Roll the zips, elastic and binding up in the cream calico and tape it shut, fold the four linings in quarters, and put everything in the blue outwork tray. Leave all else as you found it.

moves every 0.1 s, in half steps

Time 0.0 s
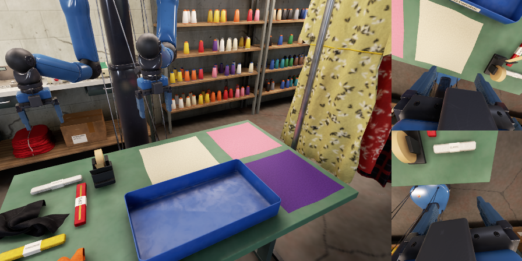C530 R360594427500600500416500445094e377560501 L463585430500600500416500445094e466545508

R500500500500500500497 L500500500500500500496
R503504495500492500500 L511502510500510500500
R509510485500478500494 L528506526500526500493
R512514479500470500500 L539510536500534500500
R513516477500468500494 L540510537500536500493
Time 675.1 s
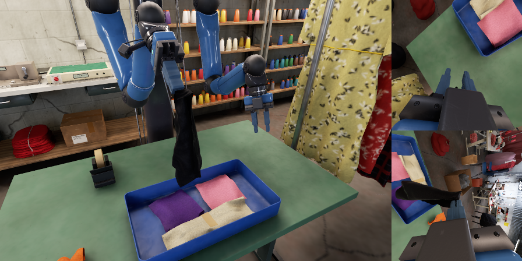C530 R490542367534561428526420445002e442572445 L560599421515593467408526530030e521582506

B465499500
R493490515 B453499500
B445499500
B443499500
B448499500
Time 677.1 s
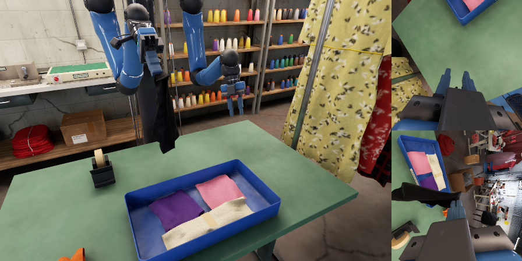C530 R473541402534560428526420445002e425572480 L543599456515593466408526530030e504582541

hold
hold
hold
hold
hold
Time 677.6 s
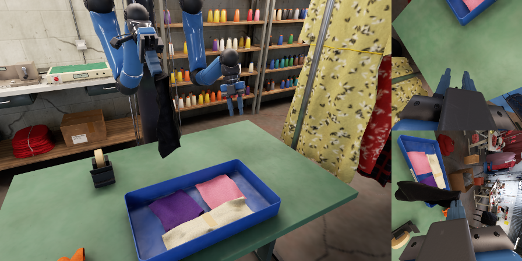C530 R473541402534560428526420445002e425572480 L543599456515593466408526530030e504582541

hold
hold
hold
hold
hold
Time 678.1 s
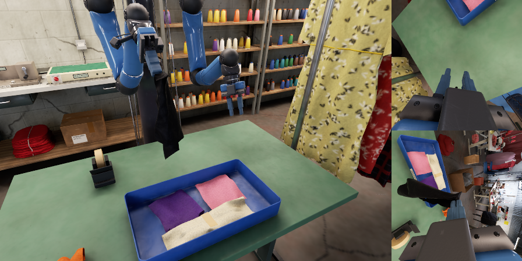C530 R473541402534560428526420445002e425572480 L543599456515593466408526530030e504582541

hold
hold
hold
hold
hold
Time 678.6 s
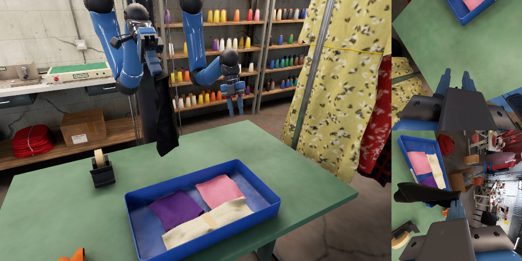C530 R473541402534560428526420445002e425572480 L543599456515593466408526530030e504582541

hold
hold
hold
R496504505500488500500 L484498491493508508500
R493508508500474500500 L470498481486518519500
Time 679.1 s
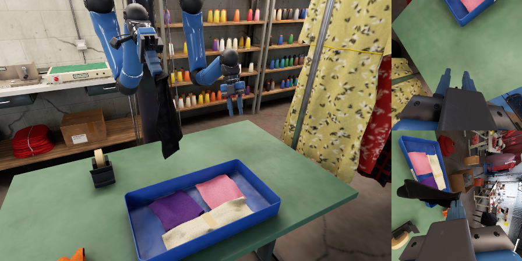C530 R473542403536560429528420446002e424572480 L541599455512593464408524532030e504582541

R491510510500470500500 L465498477483520522500
R489512509500470500500 L465496477483520522503
R491510510500470500500 L467496477483522520500
R491510510501470498500 L467496477483522520500
R490512512500470500500 L467496477483520522500
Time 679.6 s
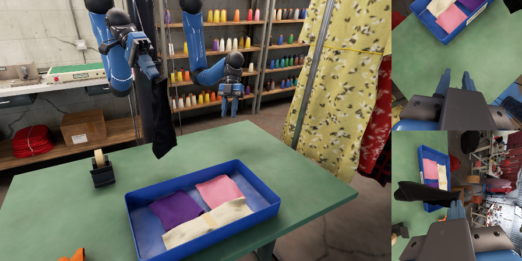C530 R470545405555560442541420456002e416575480 L532598449486586450413513547033e505582542

R490512512500470500500 L465496479483520522500
R490510512500472500500 L465494479483520522500
R490510512500472500500 L466496481485520523500
R490510512500470500500 L466496481483522522500
R488510511500470500500 L467494479483522520500
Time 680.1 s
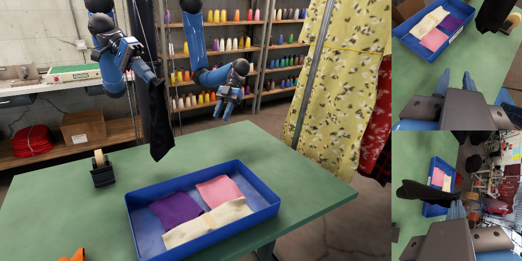C530 R467548409569560460552420470002e410575479 L522597443458571443422504562033e507581541

R488510511500470500500 L468494480483520520500
R488512511500470500500 L468494482483520522503
R488510511500470500500 L467494484483520522500
R488510511500474500500 L468492482483520520500
R494506506500484500500 L468492482485520521500
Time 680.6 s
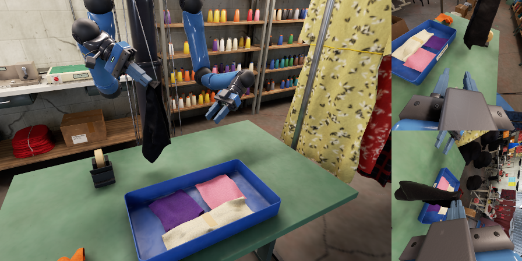C530 R464551411577560480558420485002e406575476 L513596438435551444435500576036e510580537

L469492484485520521500
L482494490490512514500
hold
R499498502 L499500502
hold
